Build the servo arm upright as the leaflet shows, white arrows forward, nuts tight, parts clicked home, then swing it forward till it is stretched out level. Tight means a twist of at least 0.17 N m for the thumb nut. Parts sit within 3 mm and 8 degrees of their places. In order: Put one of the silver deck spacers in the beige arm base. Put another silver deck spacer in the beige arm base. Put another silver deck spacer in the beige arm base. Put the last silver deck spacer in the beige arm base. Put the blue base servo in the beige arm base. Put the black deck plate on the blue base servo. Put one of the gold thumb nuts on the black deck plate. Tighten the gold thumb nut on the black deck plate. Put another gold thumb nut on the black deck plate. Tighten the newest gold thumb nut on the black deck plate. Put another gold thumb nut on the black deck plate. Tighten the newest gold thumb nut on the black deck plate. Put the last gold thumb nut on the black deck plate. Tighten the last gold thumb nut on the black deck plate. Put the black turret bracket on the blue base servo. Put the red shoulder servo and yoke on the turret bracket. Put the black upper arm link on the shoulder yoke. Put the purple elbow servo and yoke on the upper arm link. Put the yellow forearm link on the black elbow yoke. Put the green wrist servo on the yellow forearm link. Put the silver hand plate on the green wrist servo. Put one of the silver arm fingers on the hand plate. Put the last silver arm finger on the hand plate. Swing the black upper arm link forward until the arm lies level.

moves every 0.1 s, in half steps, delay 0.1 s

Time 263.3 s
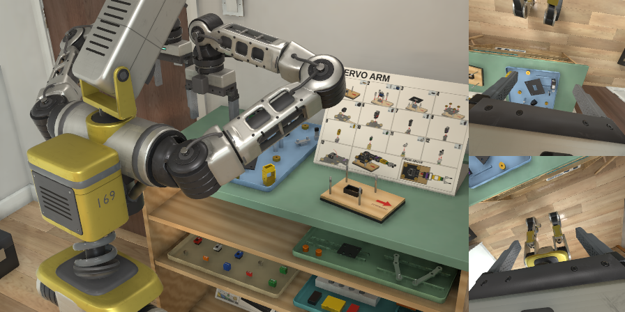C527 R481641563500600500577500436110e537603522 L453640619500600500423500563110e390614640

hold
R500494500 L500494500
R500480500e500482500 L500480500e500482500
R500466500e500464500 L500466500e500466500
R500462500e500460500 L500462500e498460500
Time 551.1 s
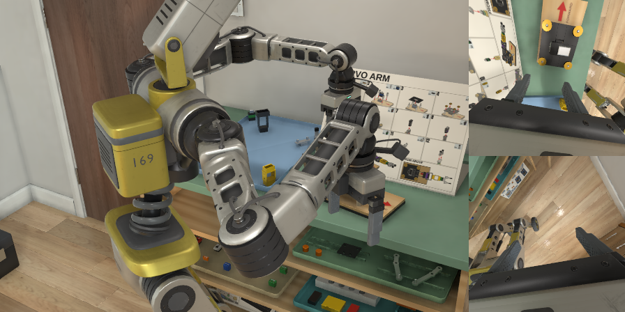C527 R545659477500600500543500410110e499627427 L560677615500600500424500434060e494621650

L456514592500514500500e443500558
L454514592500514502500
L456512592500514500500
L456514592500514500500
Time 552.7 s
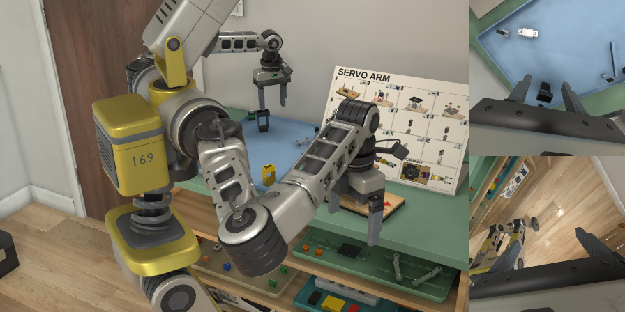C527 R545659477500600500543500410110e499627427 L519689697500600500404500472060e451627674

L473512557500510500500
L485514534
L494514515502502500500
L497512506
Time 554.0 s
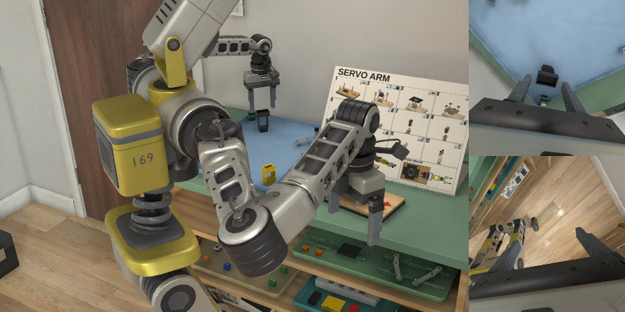C527 R545659477500600500543500410110e499627427 L514698708500600500403500478060e452631674

L500528500500500500500
L500516500
L500508500
L500504500
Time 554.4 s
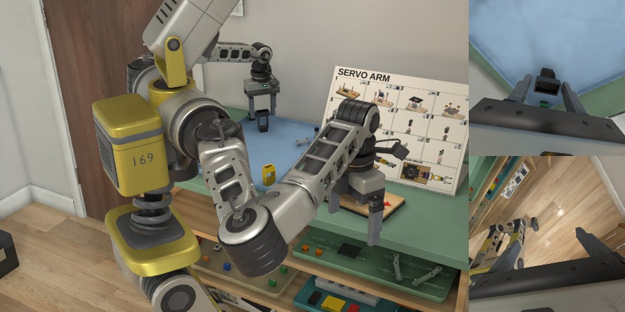C527 R545659477500600500543500410110e499627427 L514703708500600500402500478060e453632673

hold
L500500500500500500471
hold
hold
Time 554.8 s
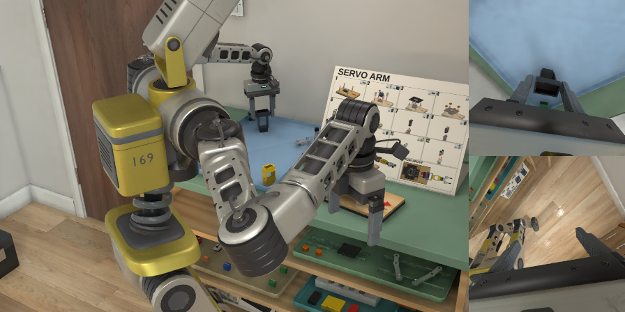C527 R545659477500600500543500410110e499627427 L514704709500600500402500478043e453632673

hold
L502498500
L502488500
L503472496
L506450485500498500500
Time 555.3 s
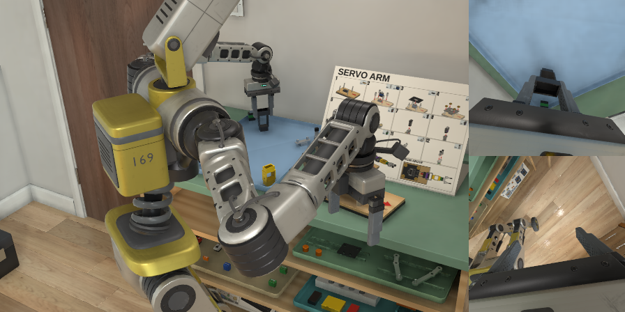C527 R545659477500600500543500410110e499627427 L514701708500600500402500478043e453631674

L515436468500494500500
L524438445500492500500
L535450426500490500500
L541460417500488500500
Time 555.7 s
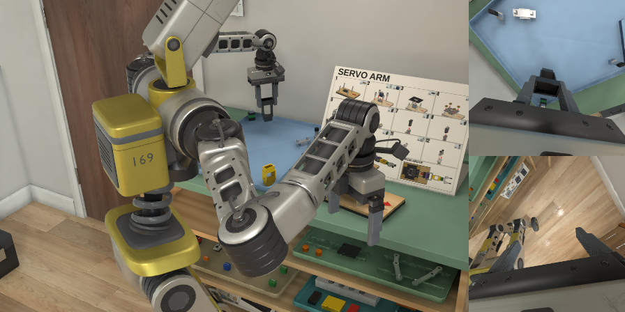C527 R545659477500600500543500410110e499627427 L520688697500600500404500472043e451626674

L541464415500486500500
L541468413498486500500e527482494
L542472411498486502500e532484491
L544476411500488500500e542484488
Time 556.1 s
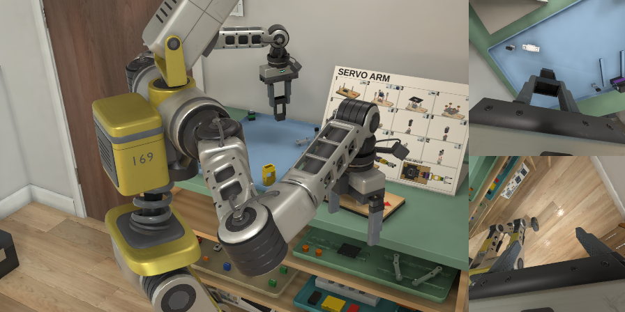C527 R545659477500600500543500410110e499627427 L529681678500600500407500462042e457623673

L544480411500488500500
L542478411498486500500
L542478409498486500500
L544478410500486500500
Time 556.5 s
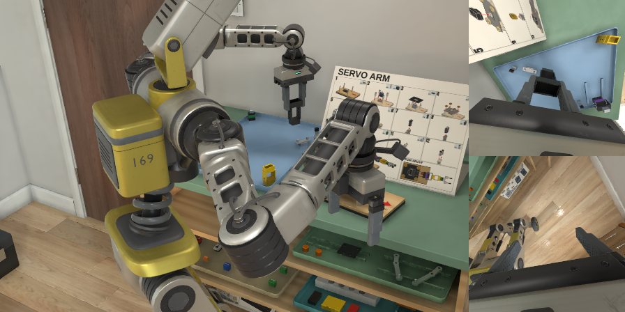C527 R545659477500600500543500410110e499627427 L539676658500600500412500453042e468621669

L544480411500486500500
L542478411500488500500
L542478411500488500500
L544478411498486500500
